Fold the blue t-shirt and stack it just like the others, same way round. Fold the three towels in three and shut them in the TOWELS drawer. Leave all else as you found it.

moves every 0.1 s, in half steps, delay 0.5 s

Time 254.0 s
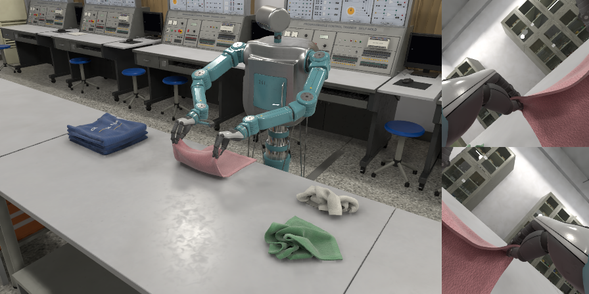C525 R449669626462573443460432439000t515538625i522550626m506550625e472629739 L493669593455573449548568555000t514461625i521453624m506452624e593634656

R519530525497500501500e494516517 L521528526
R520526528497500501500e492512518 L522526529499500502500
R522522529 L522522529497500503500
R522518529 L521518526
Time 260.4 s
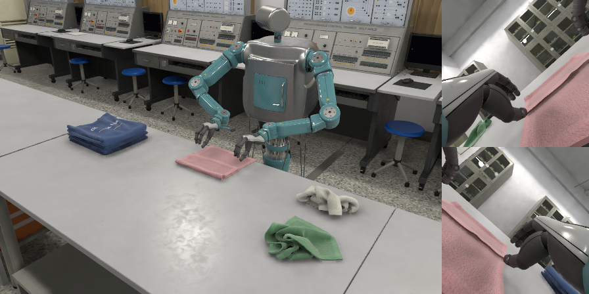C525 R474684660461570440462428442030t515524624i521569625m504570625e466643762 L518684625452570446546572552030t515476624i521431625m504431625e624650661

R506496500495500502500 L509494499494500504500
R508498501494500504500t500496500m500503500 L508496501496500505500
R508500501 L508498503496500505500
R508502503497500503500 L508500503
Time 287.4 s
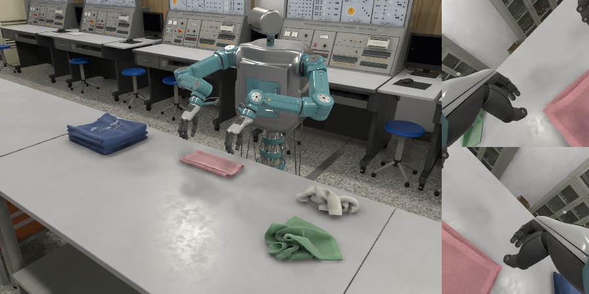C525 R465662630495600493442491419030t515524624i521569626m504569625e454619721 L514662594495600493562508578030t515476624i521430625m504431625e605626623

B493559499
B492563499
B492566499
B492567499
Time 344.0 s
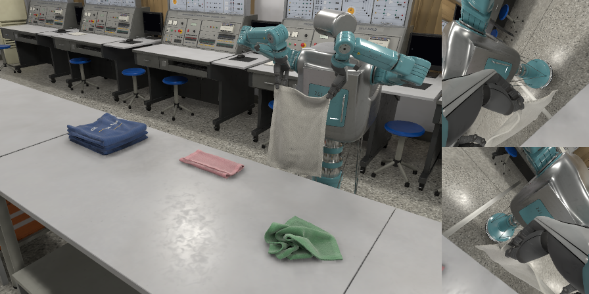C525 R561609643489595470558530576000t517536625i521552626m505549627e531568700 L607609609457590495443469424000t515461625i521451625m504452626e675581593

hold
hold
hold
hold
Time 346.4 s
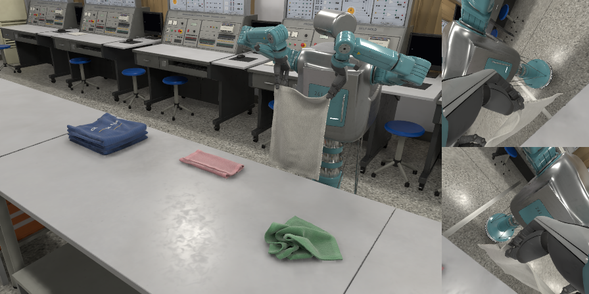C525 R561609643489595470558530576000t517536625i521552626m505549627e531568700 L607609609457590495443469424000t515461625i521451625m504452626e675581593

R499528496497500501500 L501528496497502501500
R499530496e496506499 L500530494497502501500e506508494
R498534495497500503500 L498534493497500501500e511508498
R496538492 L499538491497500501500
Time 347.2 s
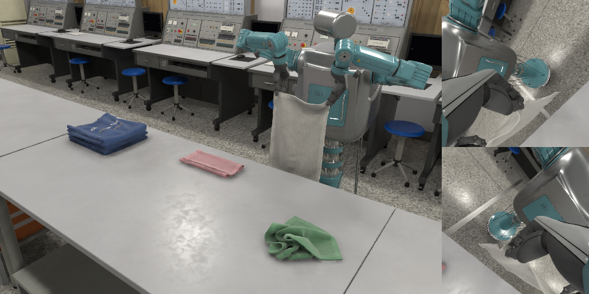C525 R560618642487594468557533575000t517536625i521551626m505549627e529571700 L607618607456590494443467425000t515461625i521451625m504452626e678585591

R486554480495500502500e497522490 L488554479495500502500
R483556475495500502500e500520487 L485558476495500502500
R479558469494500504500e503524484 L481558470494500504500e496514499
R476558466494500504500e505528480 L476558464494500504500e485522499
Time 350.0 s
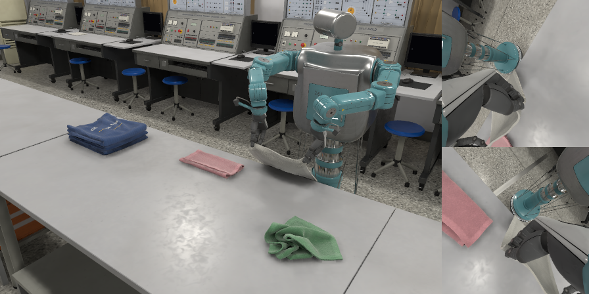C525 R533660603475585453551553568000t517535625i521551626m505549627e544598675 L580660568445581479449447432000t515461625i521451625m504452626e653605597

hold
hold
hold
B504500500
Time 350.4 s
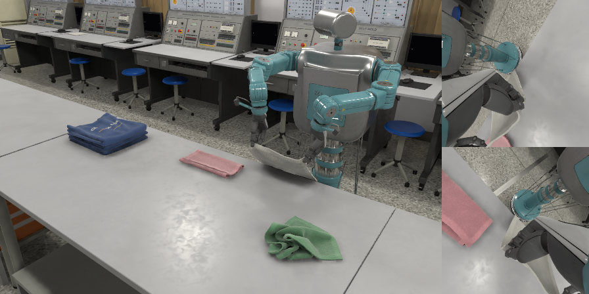C525 R533660603475584453551553568000t517535625i521551626m505549627e544598675 L580660568445581479449447432000t515461625i521451625m504452626e653605597

B516500500
B532500500
B545500500
B550499500
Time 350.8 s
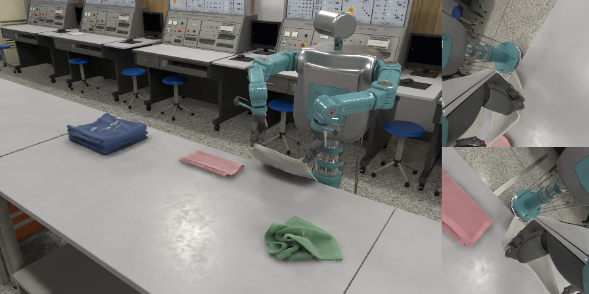C525 R533660603475584453551553568000t517535625i521551626m505549627e544598675 L580660568445581479449447432000t515461625i521451625m504452626e653605597

B548499500
B540500500
B526500500
hold
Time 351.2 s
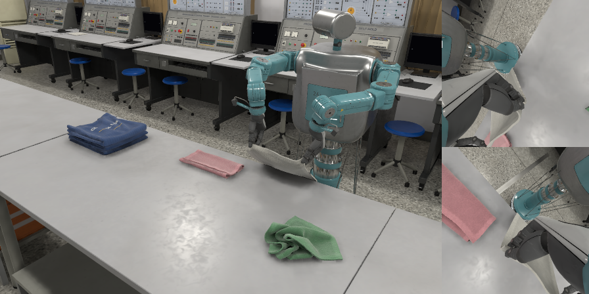C525 R526659593475584453551553568000t517535625i521551626m505549627e536598665 L573660558445581479449447432000t515461625i521451625m504452626e645605586

hold
hold
hold
hold
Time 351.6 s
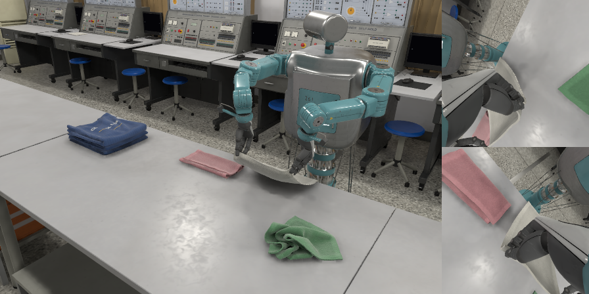C525 R514660578475585453551553568000t517535625i521551626m505549627e526598651 L562660543445581479449448432000t515461625i521451625m504452626e634605572

hold
hold
hold
hold
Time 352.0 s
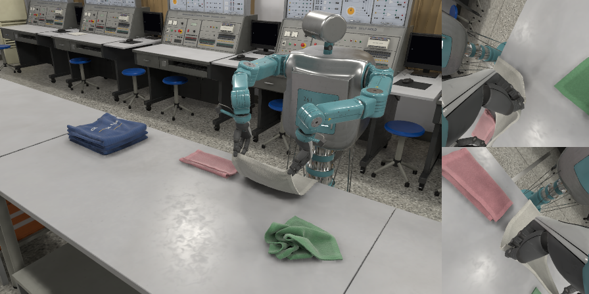C525 R515659579475584453551553568000t517535625i521551626m505549627e526598651 L562660544445581479449447432000t515461625i521451625m504452626e635604573

hold
hold
hold
hold
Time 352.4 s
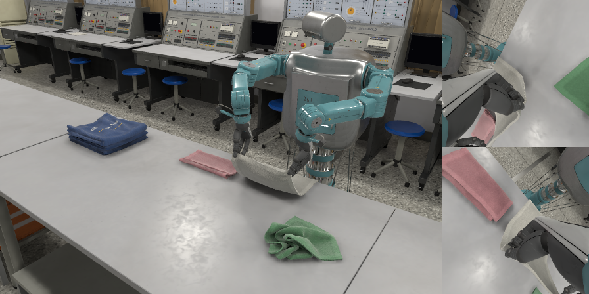C525 R515659579475584453551553568000t517535625i521551626m505549627e526598651 L562660544445581479449447432000t515461625i521451625m504452626e635605573

hold
R500494500497500503500 L499494497497500503500
R499488497494500504500 L499486497494500504500
R499484497492500504500 L498482495492500506500
R501486498492500504500 L498486495492500506500
L499492497
R500498500
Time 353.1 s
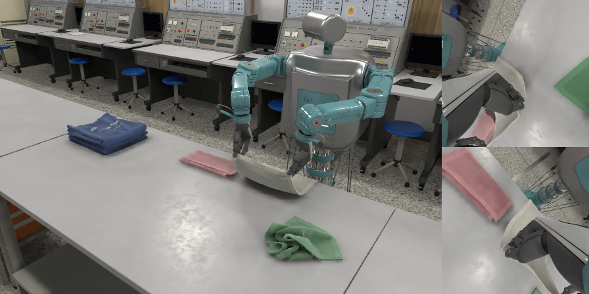C525 R515659579475584453550553568000t517535625i521551626m505549627e525597652 L562660544445581479449447432000t515461625i521451625m504452626e635604572

R500500500
hold
hold
R498494499497500501500 L497494497497500501500
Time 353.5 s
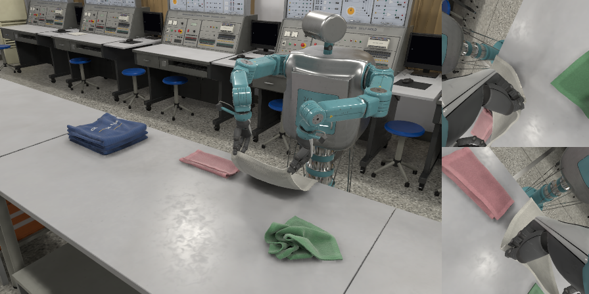C525 R514656578472581448549558565000t517535625i521551626m505549627e522595654 L561656543442577474451442435000t515461625i521451625m504452626e638603571

R497490497497500503500 L495488496497498503500
R495486496495500502500 L495486496494498504500
R498488495495500502500 L498488495
R497492497 L499492497497500501500
hold
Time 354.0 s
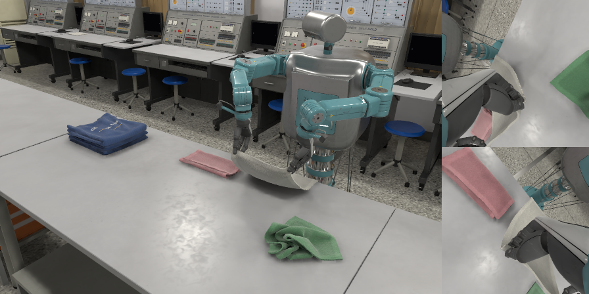C525 R514656578472580448549559565000t517535625i521551626m505549627e522595654 L561656543442577474451441436000t515461625i521451625m504452626e638603571

hold
hold
hold
hold
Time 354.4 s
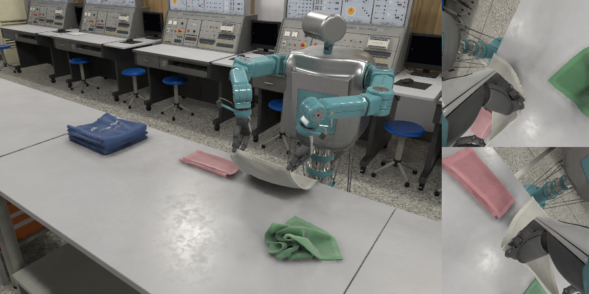C525 R514654577470578445547562563000t517535625i521551626m505549627e521593655 L560653542440575471453438437000t515461625i521451625m504452626e639602571

hold
hold
hold
hold
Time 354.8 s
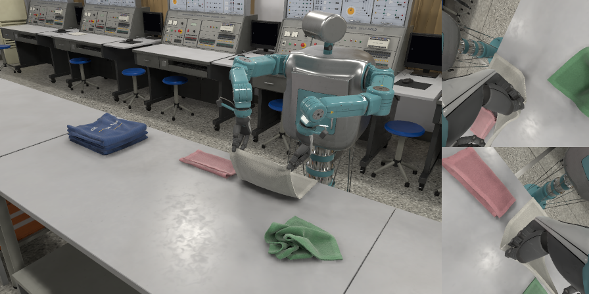C525 R513653577470578445547562563000t517535625i521551626m505549627e521593655 L560653542440575471453438437000t515461625i521451625m504452626e639602571

R500506500499500502500 L501506498
R500512500 L501514498499500502500
R500518500497500501500 L499518497497500501500
R501518498497500503500 L498518499497500503500
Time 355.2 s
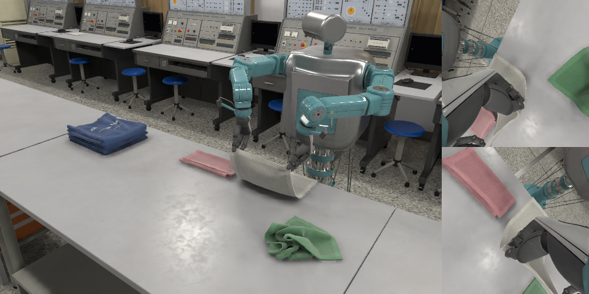C525 R513654577470578445547562563000t517535625i521551626m505549627e521593655 L560653542440575471453438437000t515461625i521451625m504452626e639602571

R500522500 L500520500
R500524500497500501500 L503524499497500503500
R498528499495502502500 L501528498495502502500
R498530499494502504500 L499532502495502502500
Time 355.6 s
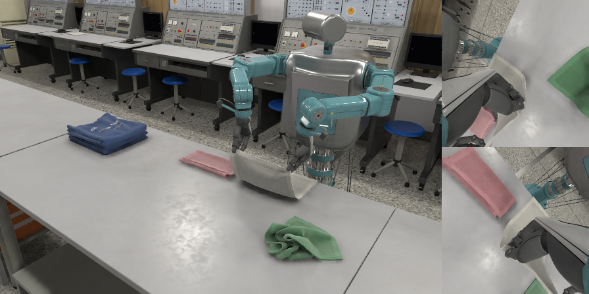C525 R513655577470578445547562563000t517535625i521551626m505549627e521594655 L560655542440574471453438437000t515461625i521451625m504452626e639603571

R499534502496500505500 L499534502497500503500
R503538503496500505500e496506505 L501538503496500505500
R506540508494500504500 L506540506494500504500
R510540514492500504500 L511542512492500504500
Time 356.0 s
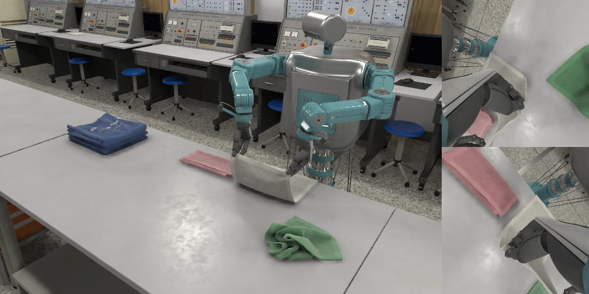C525 R513661577468576443546565561000t517535625i521551626m505549627e520597656 L560661541438572469454435439000t515461625i521452625m504452626e641606570

R512542519492500504500 L512542519492500506500e530514491
R516540522494500506500 L515542524494500506500
R518536527494500504500 L520536528494500504500
R521532531495500502500 L523532531497500503500
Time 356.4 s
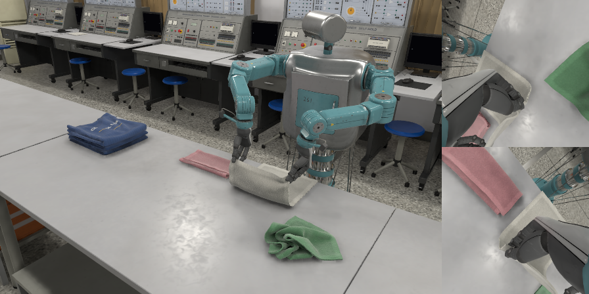C525 R514667577465573441544568559000t517535625i521551626m505549627e518599657 L560667542436570467456432441000t515461625i521452625m504452626e643610570

R522530533495500502500 L522528533497500503500
R524526534497500503500 L523526531497500503500
R521522531497500503500 L523522531497500503500
R520520528497498503500e493494508 L522520529497500503500
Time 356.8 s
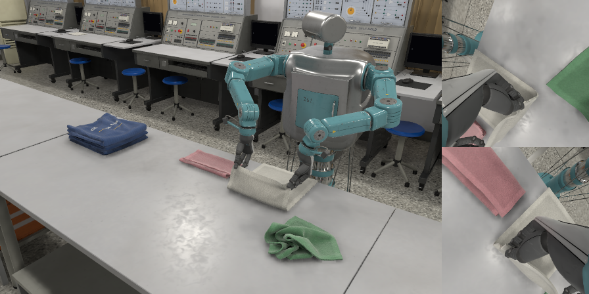C525 R517677582463568437541573555000t517535625i521551626m505549627e514600661 L564677547434565463459427445000t515461625i521452625m504452626e650614568

R518518527497500503500 L519516525497500503500
R517514525497500501500 L517514525497500503500
R516510520497500501500 L516512522
R514510520497500501500 L514512520497500501500
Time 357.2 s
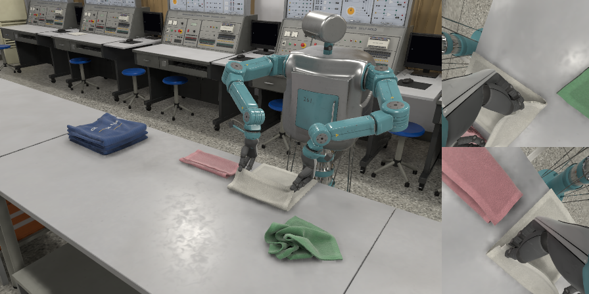C525 R521682588461565435540575552000t517535625i521551626m505549627e511601664 L568682553432563462460425447000t515461625i521452625m504452626e657616567

R511508517497500501500 L511510517
R510508514 L510506514497502501500e509496499
R508506513499500502500 L508506513
R507506511 L509504511497500501500
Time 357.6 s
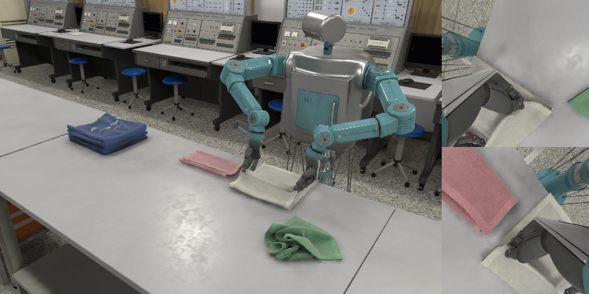C525 R525685594460563433538577551000t517535625i521551626m505549627e510600666 L572685558431560460462423449000t515461625i521452625m504452626e661618567

R504502506
R501500503
L500500500
R500500500
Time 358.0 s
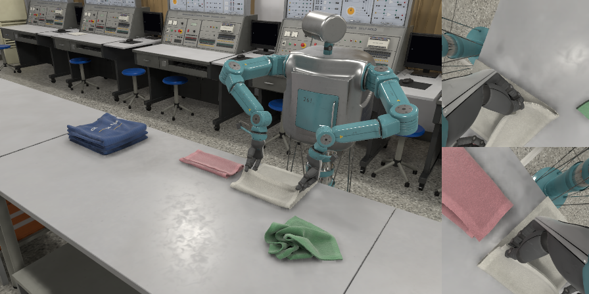C525 R528687597460562432537578550000t517535625i521551626m505549627e510601667 L574687562430559460462422450000t515461625i521452625m504452626e664618567

hold
hold
Ri497475487
R502500501t501528488i498484493m500494495 Lt503475488i498514493m501505495
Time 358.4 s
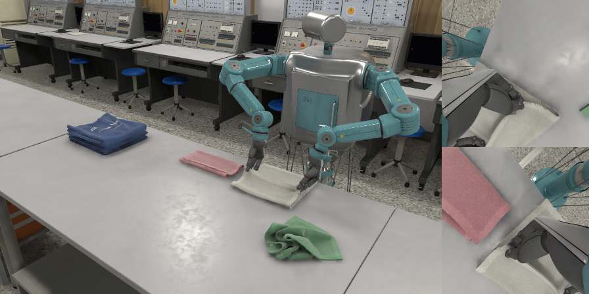C525 R528687598459562432537579549000t517535625i521551626m505549627e509601667 L575687563430559459463421451000t515461625i521452625m504452626e664618567

R501500503498500499500t499505497i500504499m499511499 Lt501498497i500494500m500487500
R501500503t498486499i499519500m500521499 Lt500517500i500477501m500480500
R501500503t497482499i500523499m500519499 Lt500522500i500476500m500476500
R503500503t498481500i499521499m501516499 L501500503t500521501i499479499
R503498503t499491500i499510499m500509500 L501500503500498500500t500509500i500491499
R503498503t500498500i499502500 L501498503i500497500m500498500
R502498505503500499500 L501498503501498498500t500499500
R504498506 L502496505501498496500
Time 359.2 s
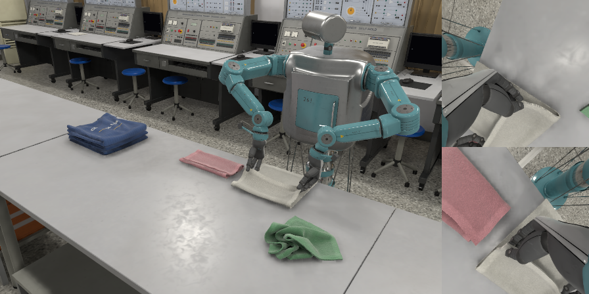C525 R529687598460561432537579549015t516532624i522561626m504562625e509601667 L575687563430559459463421451014t515467624i521439626m504437625e664618567

R507496509503500499500 L504496508501498496500i500501500
R509496511504502499500 L507496511502496494500
R510498514505502498500 L510498514503494492500
R512498515505502498500 L511498517501494492500
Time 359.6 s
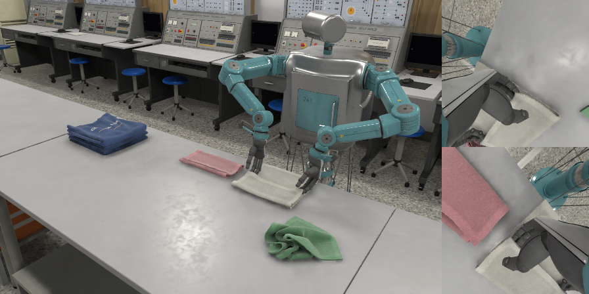C525 R529687599460561432537579549041t515518624i521575625m504574625e509601667 L576687563431559458463421450041t515482624i521425625m504426625e664618567

R513498517508502496500 L512498519502492488500
R515496518513502494500 L514496522505490485500
R515498518515504493500 L512498525506490483500
R515498518515504493500 L512498527507490481500
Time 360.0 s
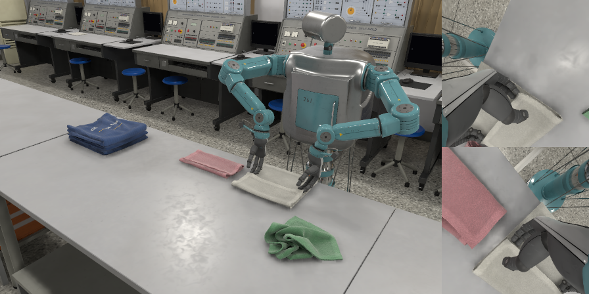C525 R531686602460564434539577551041t515519624i521574625m504575625e509600668 L577686565435562457461424448040t515481624i521426625m504426625e663617567

R517500519515502493500e507494492 L509498529507490481500
R519500519515502493500 L507498530507490481500
R516500516513502492500 L504500527506492483500
R513500513511502493500 L502500520507494486500
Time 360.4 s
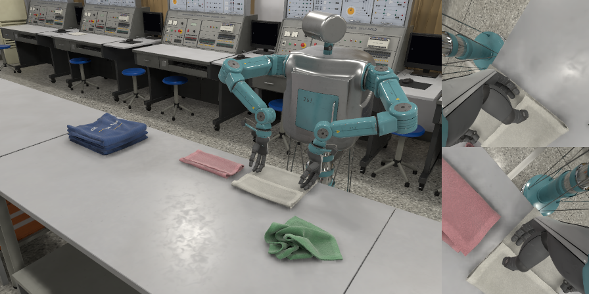C525 R534686605461569439542572555041t515519624i521574625m504575625e509599667 L580686569443569455458428444040t515481624i521426625m504426625e660616567

R507502509510502495500 L501502515506496487500
R506506506510502497500 L501506511505496491500
R505508504508502496500 L501508509503498492500
R503506503506500496500 L500508506502498494500
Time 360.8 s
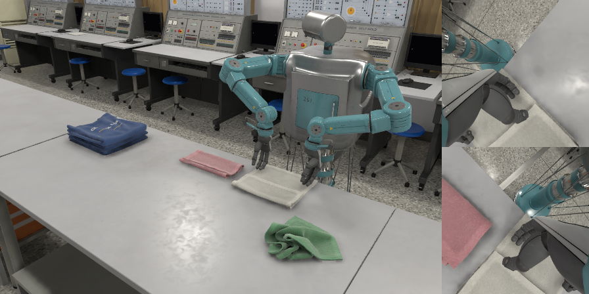C525 R538686610464578448547563562041t515519624i521574625m504575625e510599666 L583686575456578455453437438040t515481624i521426625m504426625e654616568

R504506501505500498500 L501506504504498495500
R504506501 L501506503504498495500
R502504501503500499500
hold
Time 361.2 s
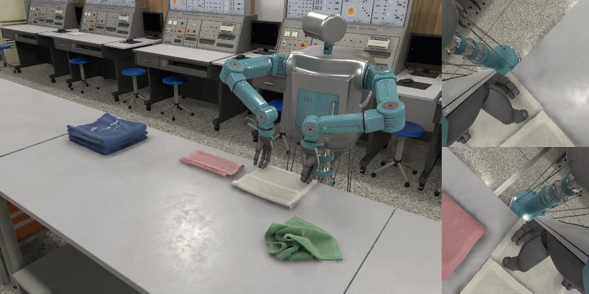C525 R539687612466582454550557566041t515519624i521574625m504575625e511600665 L583687578464583457450444434040t515481624i521426625m504426625e650616569

hold
hold
hold
R500502500 L498502499
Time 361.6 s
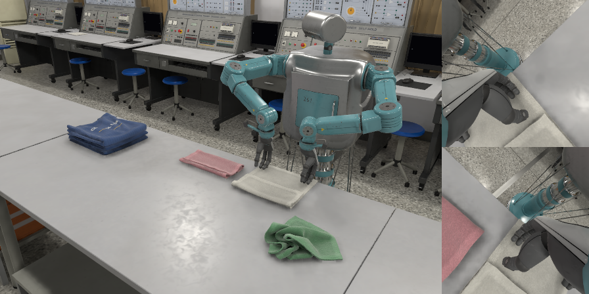C525 R540689612468585457551553568041t515519624i521574625m504575625e511601665 L583689579468585458449447432040t515481624i521426625m504426625e649617569

L500504500
R500504500 L500504500
R500504500 L500504500
R503504503 L503504503
R504502506 L504504508
R506502508 L506504508
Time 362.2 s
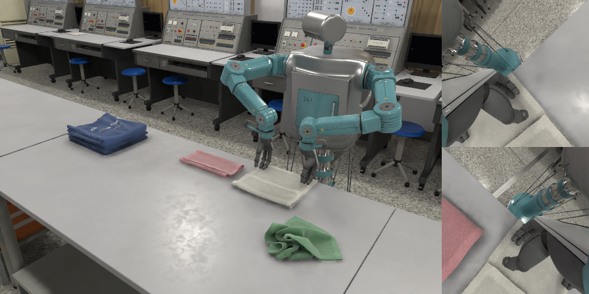C525 R540689612468585458551553568041t515519624i521574625m504575625e511601665 L583689579468585458449447432040t515481624i521426625m504426625e649617569

R506504508 L506504508
R507504509 L508506507
R507504509 L507504509i500498500
R506504508 L507504509i500497501m500498501
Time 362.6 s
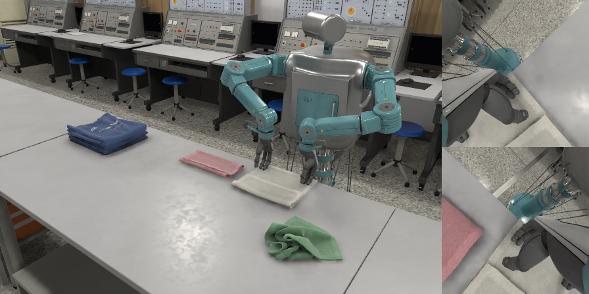C525 R540689613468585458551553568040t515519624i521574625m504575625e511602665 L584690580468585458449447432040t515481624i521426625m504426625e649617569

R506504508 L506504506m500497501
R506502508i501502501 L506504506
R506502508i501503501 L507504509i501496501m500496501
Rm500503501 Li501495500
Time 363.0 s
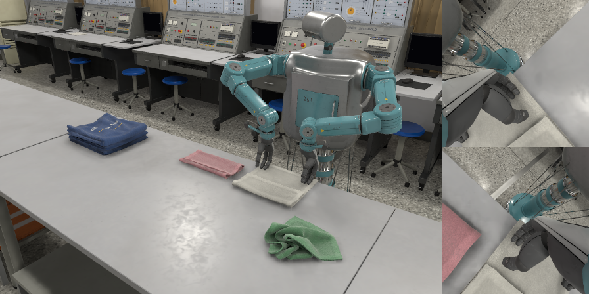C525 R542690614468585457551553568039t515519624i521573625m504573625e511602665 L585690581468585458449447432038t515481624i521428625m504428625e650618569

R501502503i500504500 Lm501495501
Li500495500
Ri500505500m500503501 Li500495501
Rt500498501i500507501m500506501 Lt500503500i500492501m500492501
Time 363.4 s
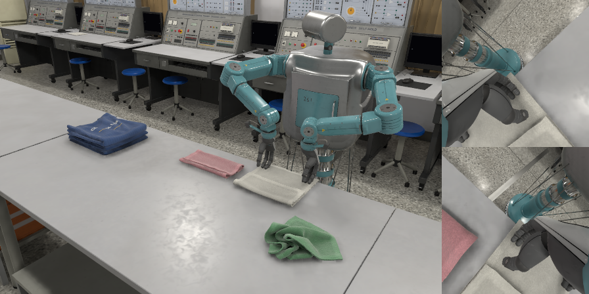C525 R543690616468585457551553567039t515519624i521572625m504573625e511602666 L586690583468585458449447432038t515481624i521428625m504428625e651618569

R499498502499500502500t500494500i500511500m500511500 L503498499498500499500t500506500i500487500m500488501
R501492504497500501500t500495500i500512500m500512500 L504494501i500486500m500487501
R500490506497500501500i500511500m500510500 L506490502497500501500i500488500m500489501
R502488507497500503500 L507490504495500502500i500492500
R503488510497500503500i500504500 L507490504495500502500m499496500
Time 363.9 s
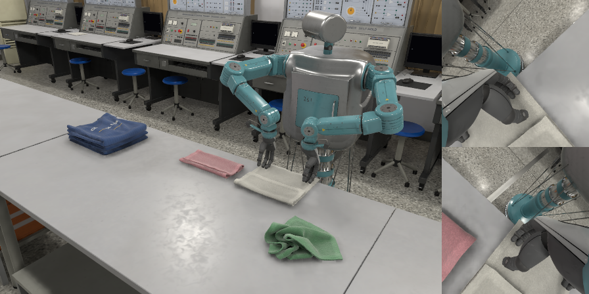C525 R543690616468585457551553567040t515519624i521574625m504573625e510602666 L586690584468585458449447432039t515481624i521427625m505426625e651618569

R503488510497500503500i500501500m500498500 L507488509495500502500i500499500m499499500
R506490513497500503500i500496500m500495500 L509488511495500502500i500503500m500504499
R511492517497500503500i500494500m500495500 L511492517495500502500i500506500m500506499
R517492523494500504500 L516494522497500503500i500506500m500506499
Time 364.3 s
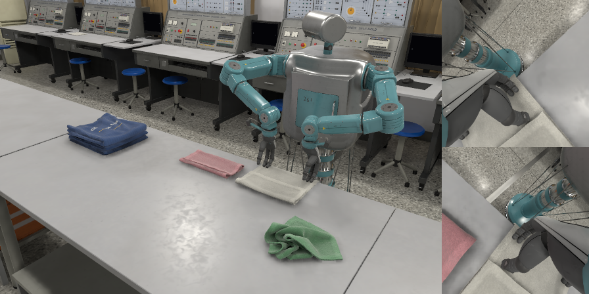C525 R544688617467583456550555566056t515514624i521585626m504585625e510600667 L587688584467584456450445433057t515486624i521414625m505414626e652617569

R519494530494500504500i500497500 L519494530494500504500i500504500
R524498536494500504500m500499500 L524498536494500504500
R526504536494500504500e503496497 L526504536494500504500i500501500
R526512536494500504500e504502493 L526512536494500504500
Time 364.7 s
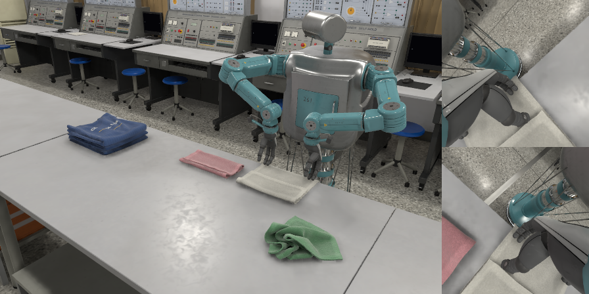C525 R545686620465582454549558565055t515513624i521585625m504583625e509598668 L589686586466582454450442435057t515487624i521414625m504415625e653616568

R522520533494500504500e505512491 L522520533494500506500
R517530525494500504500 L515530524494500504500
R508534513 L508534513
R503532503497500501500 L503532503497500501500
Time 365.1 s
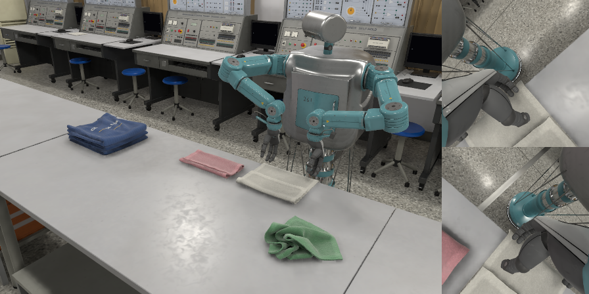C525 R550685627462578450547563562052t515513624i521581625m504581625e509597668 L594685593463578450452438438053t515487624i521419625m504419625e655617568

R497528497 L499528496
R492520487 L492520487
R486514478 L486514480
R483506475 L483506477
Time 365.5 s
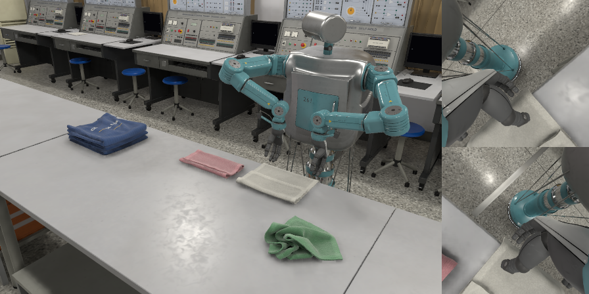C525 R553690632460575447545566560052t515513624i521581625m504580625e510601666 L597690598460575447454434440052t515487624i521419625m504419625e655621569

R484498478 L485498476
R489494483 L489494482
R493492489 L493492489
R496490494 L496490494
